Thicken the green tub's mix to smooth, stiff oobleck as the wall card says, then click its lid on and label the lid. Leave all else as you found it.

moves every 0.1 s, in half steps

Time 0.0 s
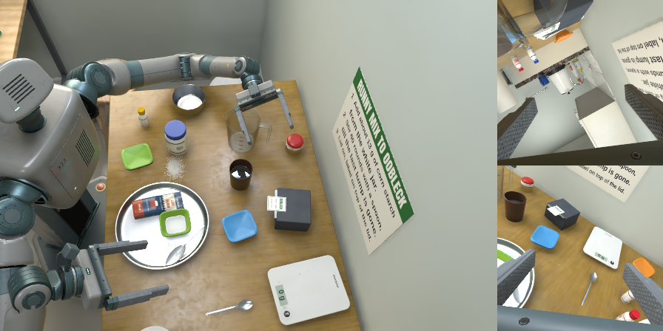C560 R461738314581550532549475416128e381766241 L534752422528507404591467525128e457792529

R498498501 L498498501
R498496501 L498496501
R498490501e503492501 L498488501e501492497
R498478501e501482502 L498478501e501482497
R497466499e500470500 L497466499e501468497
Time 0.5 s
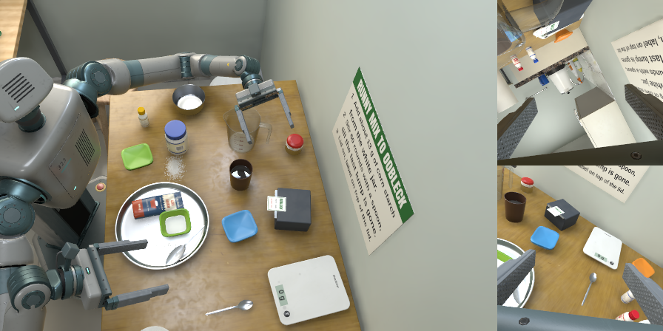C560 R461736314580550532549476416128e382764241 L534751422528507404591467525128e457791529

R497456499e500460500 L497456499e501458497
R497446499e503450501 L497446499e502450499
R498436501e507440500 L498436501e504442500
R498434501e509438499 L498434501e506442499
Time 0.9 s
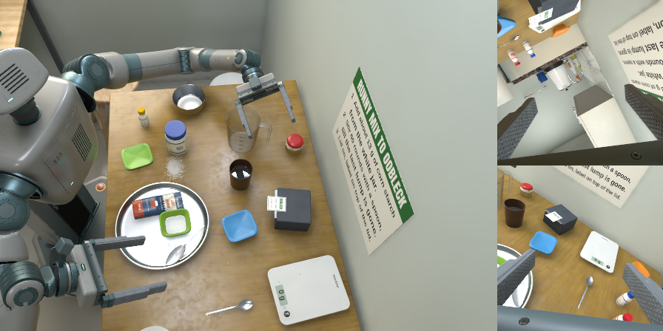C560 R461728314580550532549475416128e382756241 L534742422528507404591467525128e457783529

R498438501e507444500 L498438501e505446497
R498444501e503448501 L498444501e503448498
R498450501e501452502 L498448501e501450497
R497448502e501452502 L498448501e499450498
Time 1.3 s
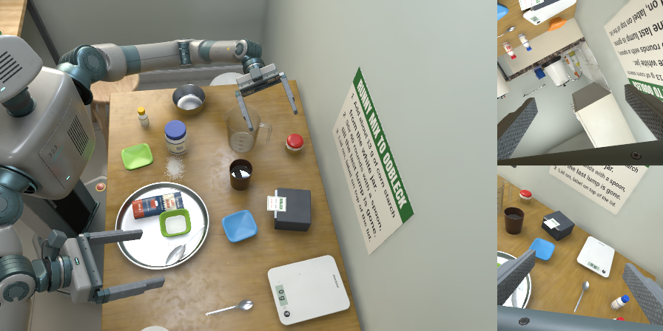C560 R461718314580550532549475416128e382746241 L534733422528507404591467524128e457773529

R497442502e503448501 L498442501e501446497
R498440501e503444501 L498440501e502444499
R498444501e503446501 L498442501e502446499
R498448501e500452500 L498448501e501450497
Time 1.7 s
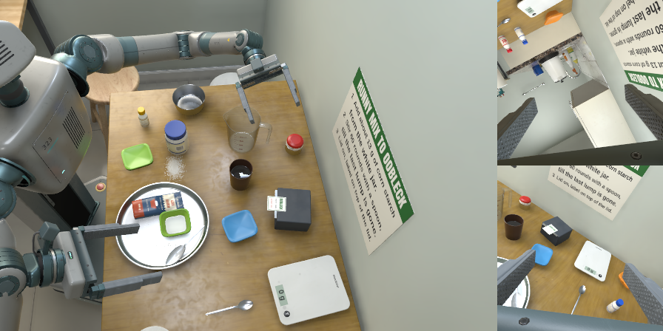C560 R461708314580550532549475416128e382737241 L534723422528507404591467524128e457764529

R497446499e501452502 L497446499e501450497
R497444499e501448502 L497444499e501448497
R497442499e503446501 L496442500e502446499
R497446502e501450502 L497446502e502448499
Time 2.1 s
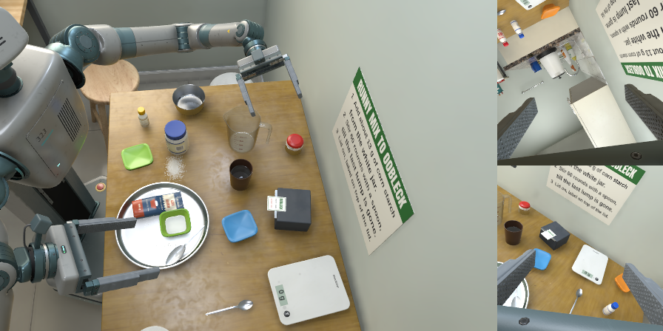C560 R461699314580550532549476416128e382728241 L534714422528507404591467525128e457755529

R498448501e501450502 L497448502e501450497
R498446501e503450501 L498446501e502448496
R498446501e503450501 L498446501e502448496
R498444501e503448501 L498444501e503448498
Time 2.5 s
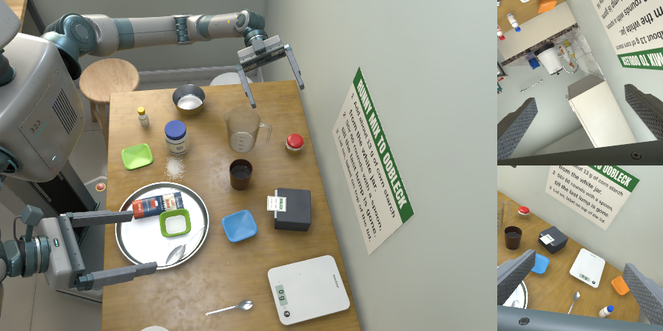C560 R461690314580550532549475416128e382719241 L534705422528507404591467524128e457745529

R497446502e503450501 L498446501e503450498
R497448502e503452501 L498448501e502452496
R496450500e501454502 L497448499e501452497
R497450499e501454502 L497450499e501450497
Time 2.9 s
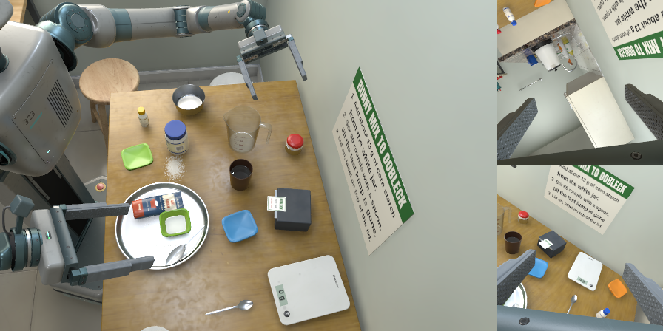C560 R461681314580550532549476416128e382710241 L534696422528507404591467524128e457737529

R497454499e497458502 L497454499e499452498
R498462501e495464503 L497462502e496460498
R498474501e497476502 L497474502e498472497
hold
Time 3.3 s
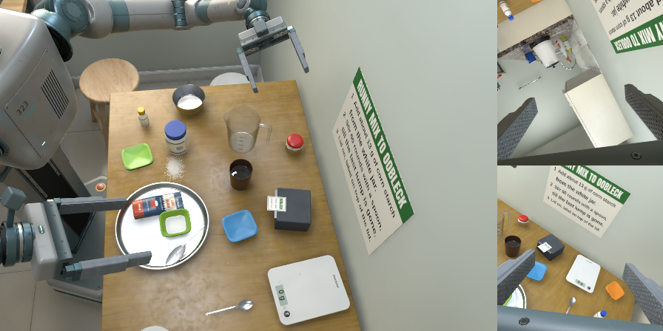C560 R461675314580550532549476416128e381703241 L534689422528507404591467524128e456729529

hold
R498496501
hold
hold
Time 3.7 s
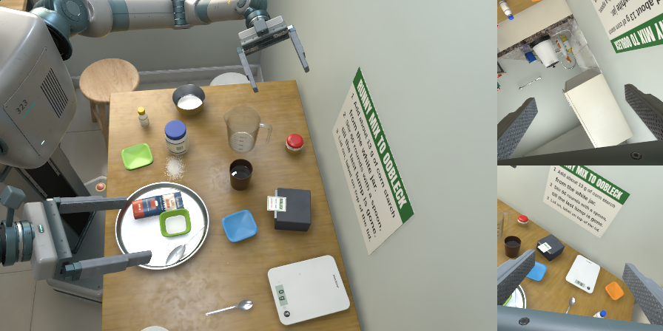C560 R461674314580550532549476416128e381702241 L534689422528507404591467524128e456729529

hold
L498496501
B501494505
B502483515
B504470527
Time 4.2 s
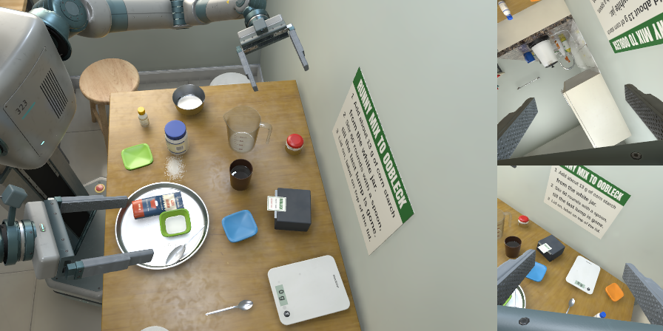C560 R462674315580550533550475417128e384702239 L534689423530507405591467526128e454729528

B506458536
B508448544
B509441551
B510437556
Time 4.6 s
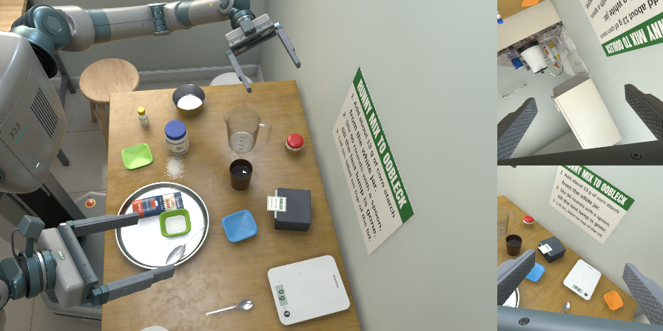C560 R471674306575550543560476424128e403703223 L529689423541507409587467537128e437729518

B511434558
B511434558
B511436556
B510442552
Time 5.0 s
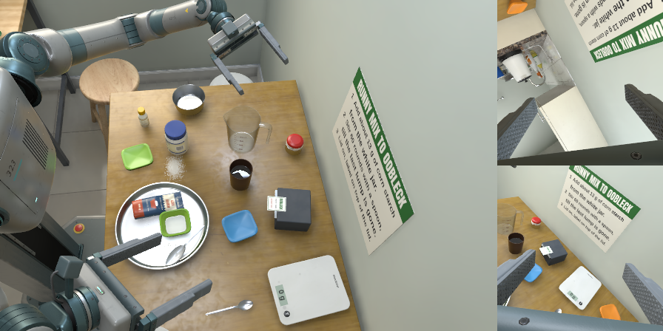C560 R485674299567550555572476435128e432702205 L523689423556507417579467551128e416729502

B508449546
B506458537
B504469527
B503481517
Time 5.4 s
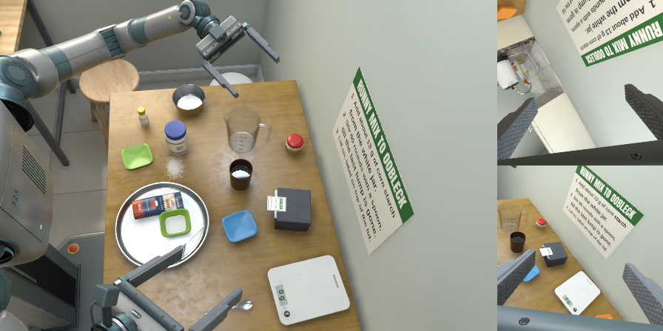C560 R496674294560550562579476443128e453702196 L519689423565507424573467560128e404729489

hold
hold
hold
hold
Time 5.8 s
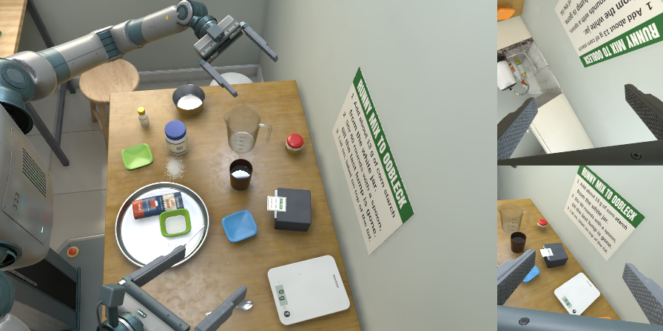C560 R496674296560550563579475444128e455702195 L518689424566507425572467561128e403729488

hold
hold
hold
hold
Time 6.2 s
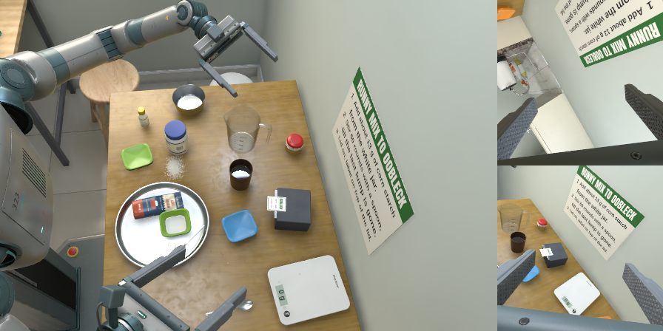C560 R497674295560550563579476444128e455702195 L518689423566507425572467560128e403729488

hold
L495510492
L494524480502500502500
L490552461504502504500
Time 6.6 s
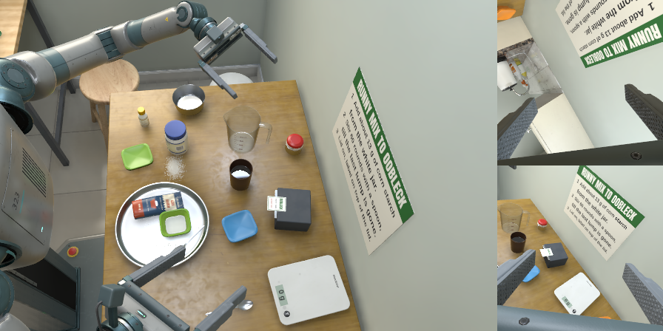C560 R496674295560550563579476444128e455702195 L518691422566507425573467560128e402730488

L485574445505502506500
L475598432507504507500
L464612425511506511495
L452620424516508515500
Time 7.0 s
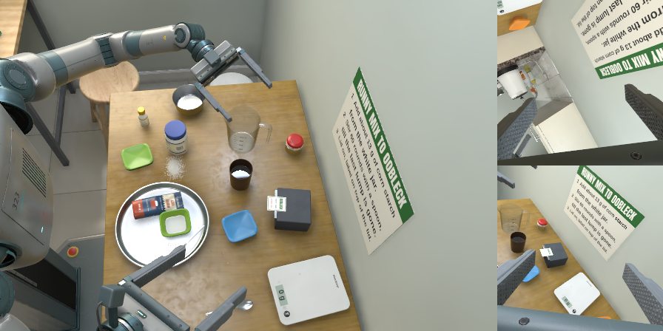C560 R496674295560550563579476444128e455702195 L515706412564513424575468558123e399734486

L438628424520510520500
L424632425522510524500
L414636426525512528500
L409640429527512527500
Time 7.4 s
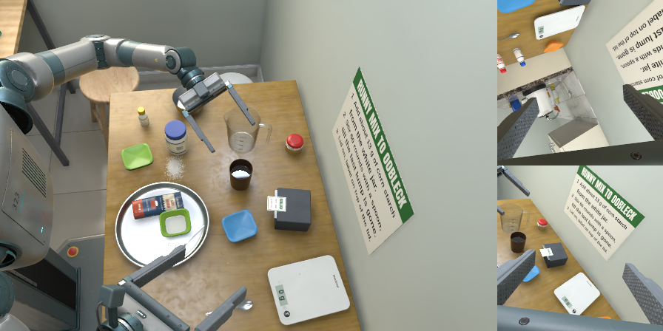C560 R496674295560550563579476444128e455702195 L503728399557530424582471550123e393736487

L407640429527514529500
L405638431529514529500
L407632433529514529500
L407626437529514529500
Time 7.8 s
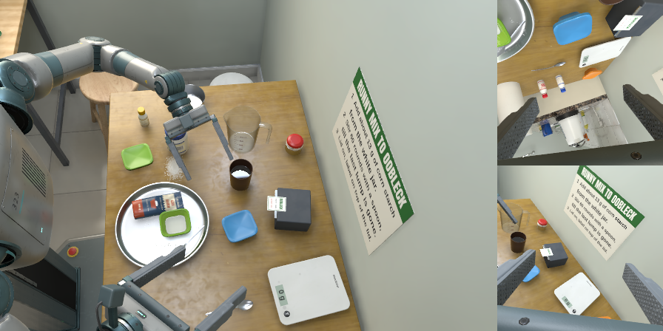C560 R496674295560550563579476444128e455702195 L488752387544551426590478539123e391739485

L408620441529512529500
L408612449531512531500
L411604455531512531500
L414594460531514529500
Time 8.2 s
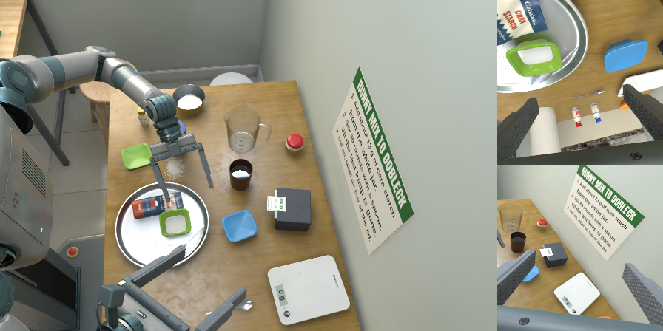C560 R496674295560550563579476444128e455702195 L472773377528570434595489529123e395744480

L420584466529512527500
L437564474522510522500
L456544482516506517500
L475522492509504509500
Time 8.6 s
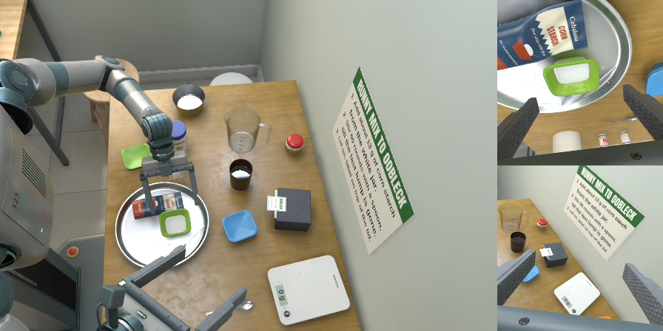C560 R496674295560550563579476444128e455702195 L461785372514581444597498522123e399749475

L488510497
hold
hold
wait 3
L498496500
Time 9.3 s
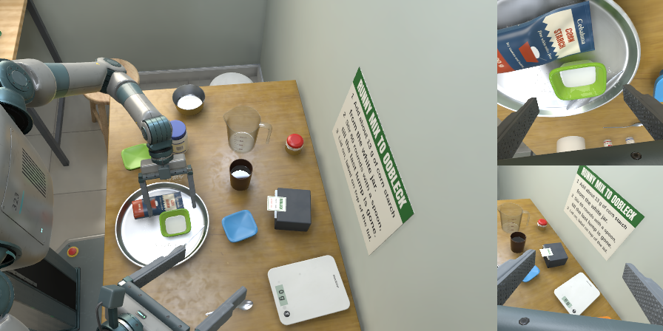C560 R496674295560550563579476444128e455702195 L460787372512583445598500521123e400750474

hold
hold
hold
L499514492
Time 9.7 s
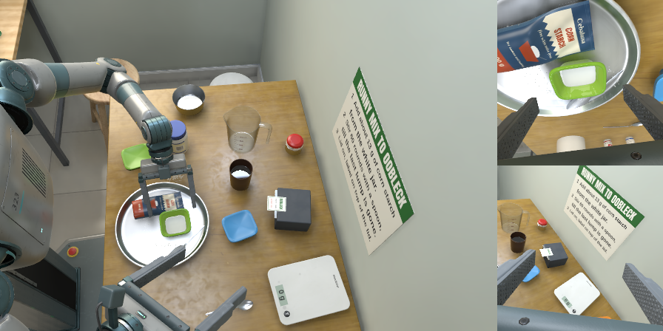C560 R496674295560550563579476444128e455702195 L460786372512583445598500521123e400750474

L500532484
L501552474
L503560470
L505560469
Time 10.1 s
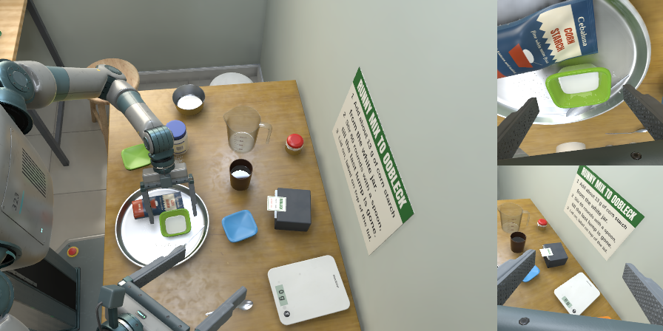C560 R496674295560550563579476444128e455702195 L460795367512583445598500521123e400754470

L503554474
L502540480
L501526488
L499512494
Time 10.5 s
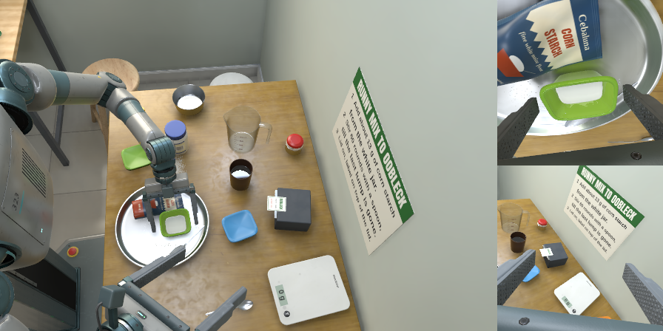C560 R496674295560550563579476444128e455702195 L461802364512583445598500521123e399758466

L500504498
hold
hold
L498498500498500500470
